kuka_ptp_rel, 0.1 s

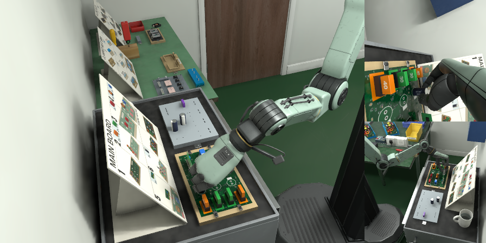R joints -42 19 92 -26 -69 -13, 621 348 38, 40 -37 -84, 72 70 3, 6, tips 19 39 148, 21 74 150, 8 54 76, -14 51 67. Torso joints 778. Camera 639 934 710, 2 -79 -61, -100 3 -8

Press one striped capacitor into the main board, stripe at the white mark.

PTP_REL {A1 -0.04, A2 -0.03, A3 -0.02, A4 -0.04, A5 0.01, A6 0.05}
GRIP(0.0)
